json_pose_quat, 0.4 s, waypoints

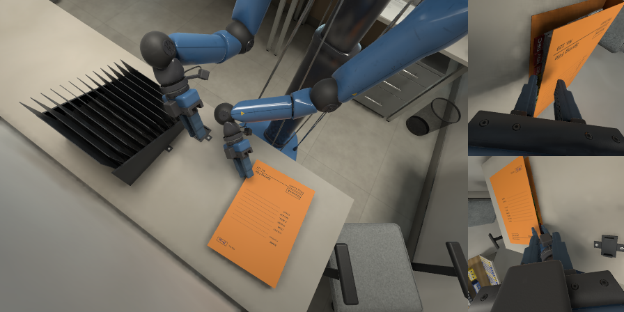R 525 -72 222, 8 60 -80, 18 -80 -58, 22. L 452 95 46, 27 80 -53, -15 58 80, 29. Base. Camera 699 162 760, -34 -19 -92, -69 71 11
{"right": {"position": [0.525, -0.072, 0.222], "rotation": [0.310, -0.946, -0.073, -0.067], "gripper": 0.022}, "left": {"position": [0.452, 0.095, 0.046], "rotation": [0.155, -0.003, 0.876, 0.457], "gripper": 0.029}, "base": [0.000, 0.000, 0.000]}

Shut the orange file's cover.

{"left": {"position": [0.458, 0.070, 0.090], "rotation": [0.155, -0.003, 0.876, 0.456]}, "base": [0.000, 0.000, 0.001]}
